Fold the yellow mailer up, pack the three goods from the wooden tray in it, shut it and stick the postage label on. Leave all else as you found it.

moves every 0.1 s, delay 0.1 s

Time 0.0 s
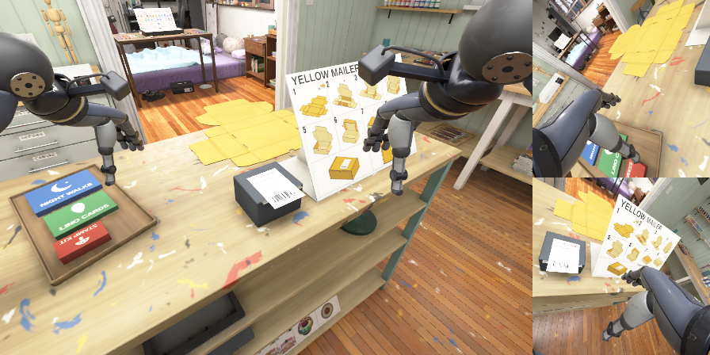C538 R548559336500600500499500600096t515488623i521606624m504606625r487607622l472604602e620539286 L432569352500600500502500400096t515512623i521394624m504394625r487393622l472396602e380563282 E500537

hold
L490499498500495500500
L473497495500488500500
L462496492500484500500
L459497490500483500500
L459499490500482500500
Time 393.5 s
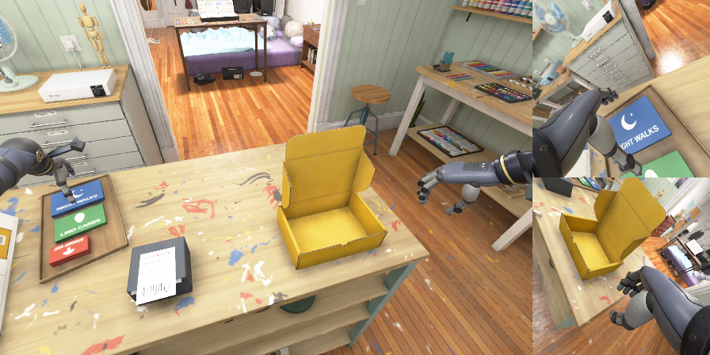C542 R602614352496600503421495562040t515519624i521574625m504575625r487575622l472577609e637561261 L352636386500600500556500417096t515524616i521385619m504384620r487384617l472388597e388571290 E499542

L500506500t500496502i500505503m500505503r500505503l500504503
L500506500t500497502m500504502
L500505500t500493505i500506503m500505503r500505503l500505503
L500505500t500497502m500504502
L500508500t500494503i500503501
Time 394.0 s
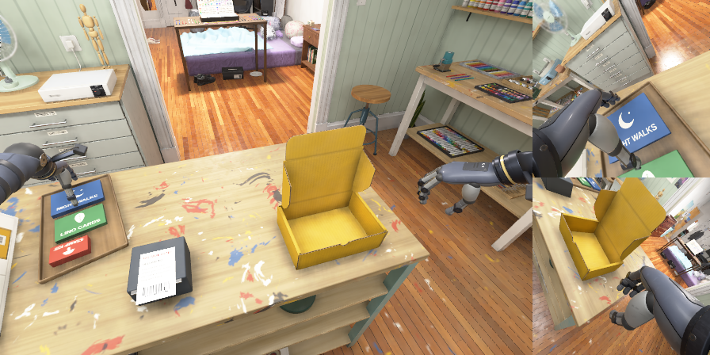C542 R602614352496600503421495562040t515519624i521574625m504575625r487575622l472577609e637561261 L352639385500600500556500417096t515518620i521391623m504391624r488391620l472393601e389573290 E499542

L500513500t500495501i500503501m500502500
L501512498t500490503i500505502m500503501
L503506496t500499500i500498499m500501500e494498495
L502501495t500502500i500498500m500499500
hold
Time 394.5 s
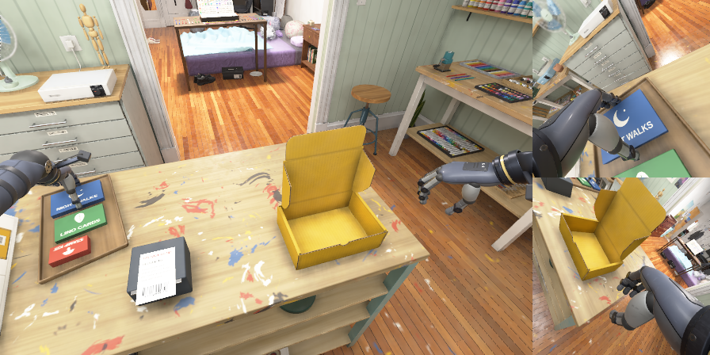C542 R602614352496600503421495562040t515519624i521574625m504575625r487575622l472577609e637561261 L353643385500600500555500417096t515509624i521395625m504394625r488393622l472396602e390575290 E499542

L501503499
L501507500i500499500
L501507500t500497501m500501500r500506500l500503502
R500500500 L500507500t501491502i500504501m500503500r500503500l500501501
Lt501490503r500504500l500503502
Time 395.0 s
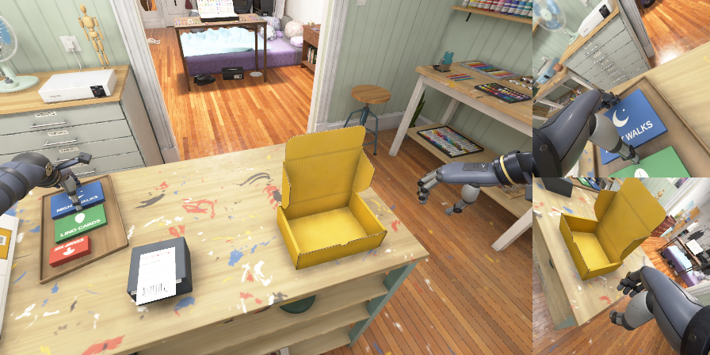C542 R602614352496600503421495562040t515519624i521574625m504575625r487575622l472577609e637561261 L353644384500600500556500417096t514512623i521393624m504393625r488394622l472396602e389575290 E499542

Lm500503501r500499500l500499500
Lt502499500i500499500m500501500
Lt502499500i500499500m500499500
Lt502496501i500503501m500500499r500502500l500502501
L498506501t501496502i500503501m500502500
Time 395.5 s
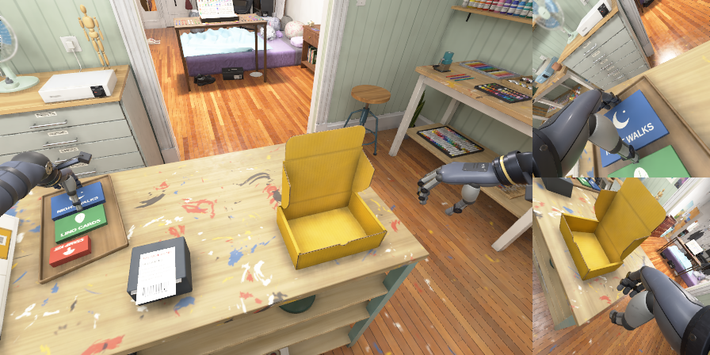C542 R602614352496600503421494562040t515519624i521574625m504575625r487575622l472577609e637561261 L353644384501600499556499417096t514512623i521396625m504397625r488396622l472397603e390575291 E499542

Lt501492502i500503501m500501500r500504500l500502501
Lt501486503i500505501m500502500r500505500l500502501
L499505501t501477504i500510502m500504501
Lt502467504i500515503m500507501
Lt502466504i499515503r500504501
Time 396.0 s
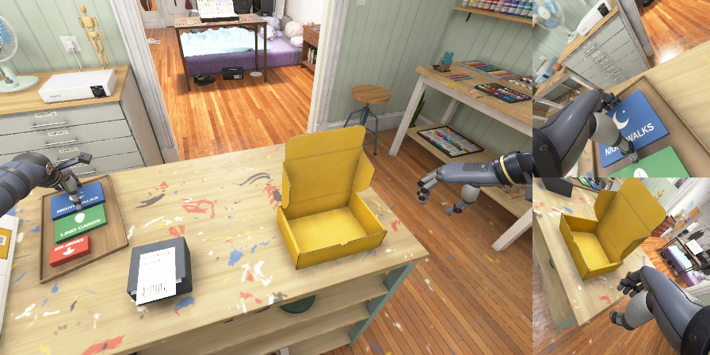C542 R602614352496600503421495562040t515519624i521574625m504575625r487575622l472577609e637561261 L353645385501600499556499417096t514511623i521399626m504399625r488400622l473403606e390575291 E499542

L498506502t502464502r500504501
Li499515502
Lt501469503i500513502m500504500
Lt501476503i500509502m500502500r500502500
Lt501483503i500505501m501500500r500501500
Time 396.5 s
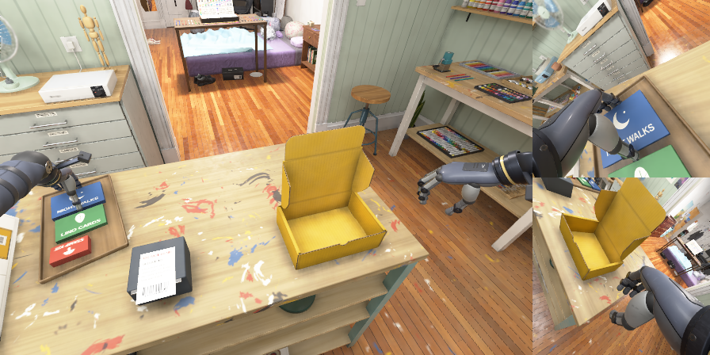C542 R602614352496600503421494562040t515519624i521574625m504575625r487575622l472577609e637561261 L353644385501600499556498417094t514509624i521400626m504400626r487401622l473403606e390575292 E499542

Lt501489503i500502501m500498500
hold
Lr500501500
hold
L499501501500500500500
hold
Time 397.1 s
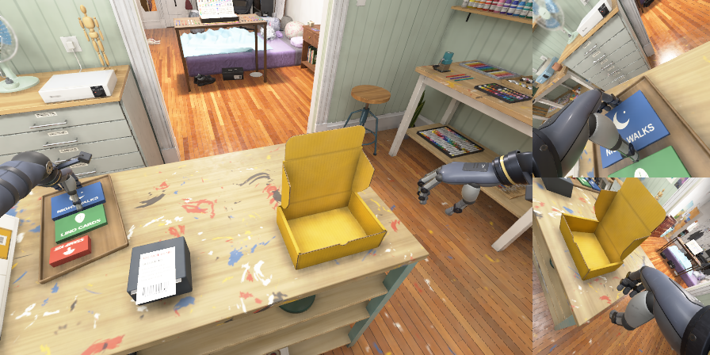C542 R602614352496600503421494562040t515519624i521574625m504575625r487575622l472577609e637561261 L353644385501600499556499417096t514510624i521399626m504398626r487401622l473403606e390575292 E499542

Lt501490502i500504501
Lr500502500
hold
L500500500500500500500m500501500
hold
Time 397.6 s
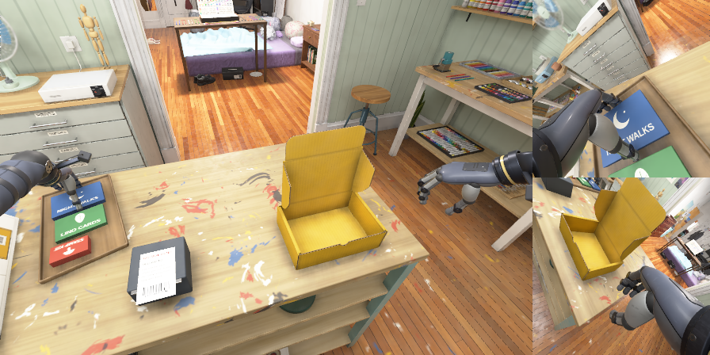C542 R602614352496600503421495562040t515519624i521574625m504575625r487575622l472577609e637561261 L353644385501600499556498417096t514509624i521399626m504398626r487401621l473403606e391575292 E499542

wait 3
Lt500491502i500505501r500503501
Lt500493502i500504501r500502501
Lt500497501i500501501r500501500l500499500
Lt500501500i500499500m500499500r500499500
Lt500502499i500498499m500498500r500497500l500498499
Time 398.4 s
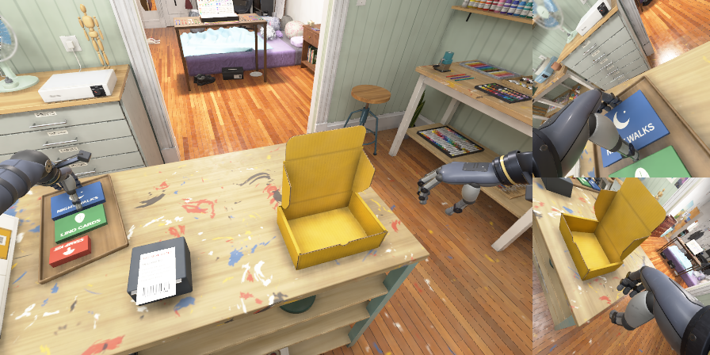C542 R602614352496600503421495562040t515519624i521574625m504575625r487575622l472577609e637561261 L353644384501600498556498417095t514509624i521398626m504398626r487401622l473403606e390575291 E499542

Lt500502499i500497499m500497500r500497500l500498499
Lm500499500
Lt500502500i500495499m500498500r500497500l500498499
Lt500503499m500497499r500493499l500493496
Lt501503499i500497499r500494499
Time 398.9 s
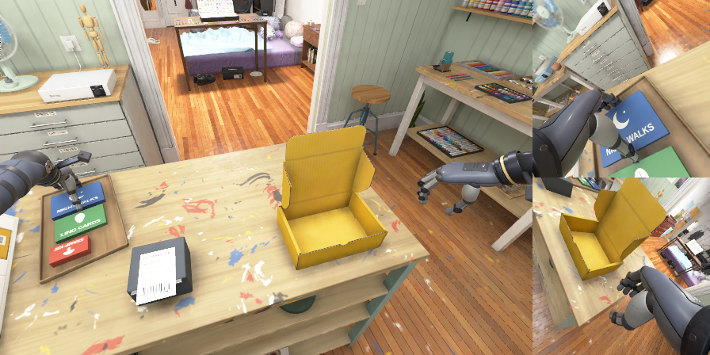C542 R602614352496600503421495562040t515519624i521574625m504575625r487575622l472577609e637561261 L353644384501600498556498417096t514511623i521396625m504395626r487397622l473400605e390575291 E499542

Lt501502499l499496497
hold
L499496501501500501500
L499490502
L499485501501500501500
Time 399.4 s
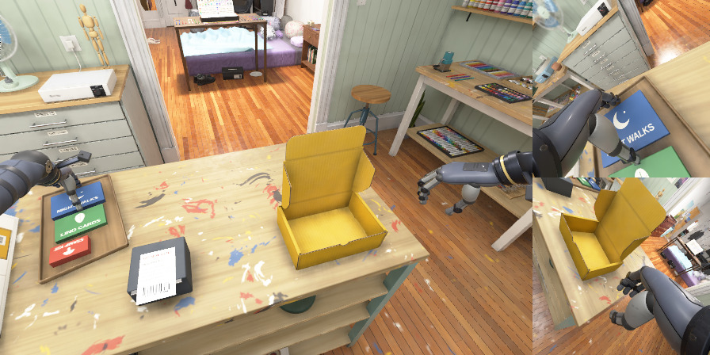C542 R602614352496600503421495562040t515519624i521574625m504575625r487575622l472577609e637561261 L353644385501600499556499417096t515514622i521393624m504393625r487392621l472395601e390575291 E499542

L500482500
L500481499
L500482500
L500488500
hold
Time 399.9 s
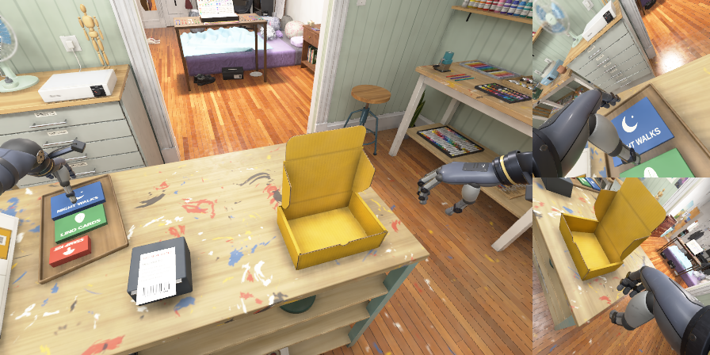C542 R602614352496600503421495562040t515519624i521574625m504575625r487575622l472577609e637561261 L353634385500600500556500417096t515514622i521393624m504393625r487391621l472395601e387570288 E499542

hold
hold
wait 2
L500500499
L499500499
hold
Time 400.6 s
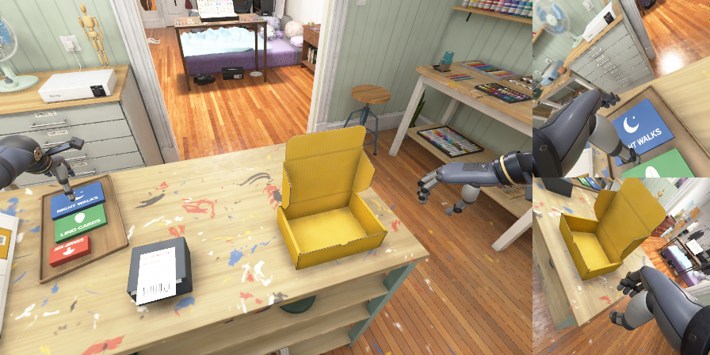C542 R602614352496600503421495562040t515519624i521574625m504575625r487575622l472577609e637561261 L353633385500600500556500417096t515514622i521393624m504393625r487391621l472395601e386570288 E499542

hold
hold
L501514498t500499501r500501500l500500501
L501526497500499500500
L500525497
L500517499
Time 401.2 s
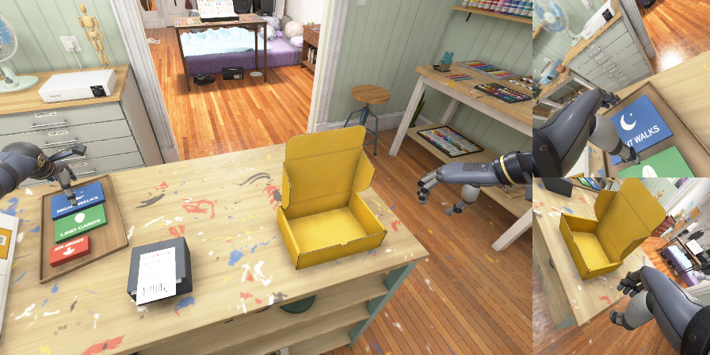C542 R602614352496600503421495562040t515519624i521574625m504575625r487575622l472577609e637561261 L353639384500600500556500417096t515514622i521393624m504393625r487392621l472394601e387572288 E499542

L500513500
L500511500
L500507499
L500507499
Lt500497501i500503501m500501500r500502501l500502501
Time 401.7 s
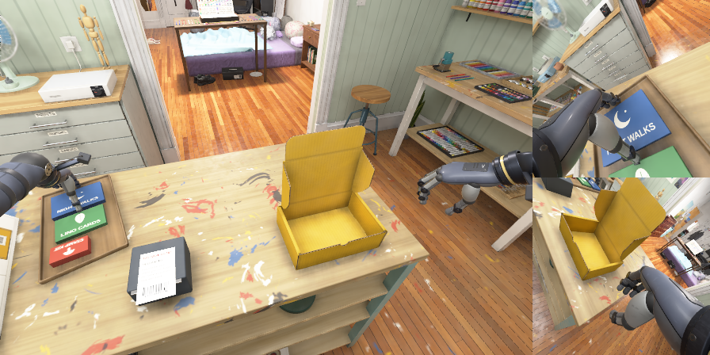C542 R602614352496600503421494562040t515519624i521574625m504575625r487575622l472577609e637561261 L352644384500600500556500417096t515513623i521393624m504393625r487393621l472395602e389576290 E499542

L500507499t500490503i500506502m500503501
Lt501482504i500509503m500505501
Lt501476505i500512503m500508501
Lt501482504i500508502m500505500r500507500l500505503
Li499508502m500504500r500508500
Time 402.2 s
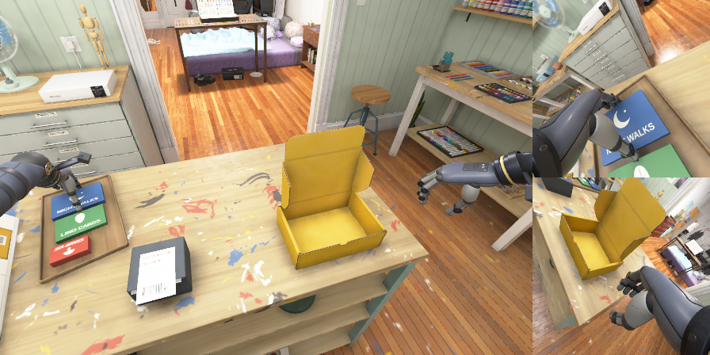C542 R602614352496600503421494562040t515519624i521574625m504575625r487575622l472577609e637561261 L353644384501600499556499417096t514509624i521398626m504397626r487394622l472397603e389576291 E499542

Lt501475504i499512503m500506501
L499506500t501470504i499514503m500506501
L499507499t501468504i499515503m500507501r500504501
Lt501470504i500514503m500507500l500501500
Lt501476504i500511502m500505500r500503501
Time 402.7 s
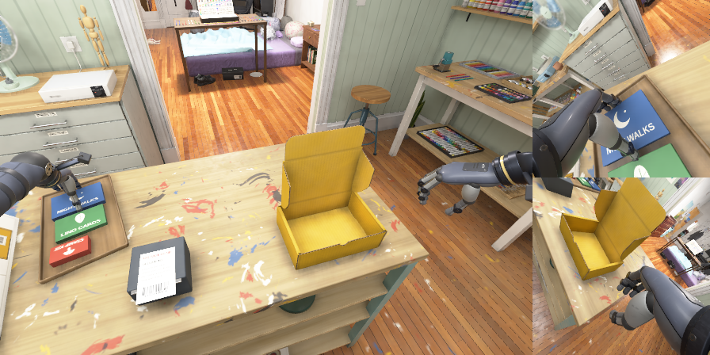C542 R602614352496600503421494562040t515519624i521574625m504575625r487575622l472577609e637561261 L353644384501600499556499417094t514508624i521399626m504399626r487401621l472402605e388575290 E499542

Lt501483503i500507502m500503500r500501500
Lt501489503i500504501m500501500r501500500
L499507499t501492502i500501500m500500499r500499500
hold
hold
L499501501500500500500r500501500
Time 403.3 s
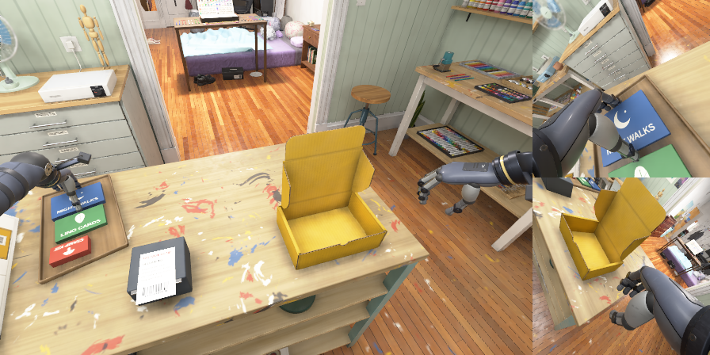C542 R602614352496600503421494562040t515519624i521574625m504575625r487575622l472577609e637561261 L353644384501600500556499417096t514510624i521399626m504398625r487400622l472403605e388575290 E499542

hold
Lt500492502m500501501
hold
hold
L500500500500500500500
hold
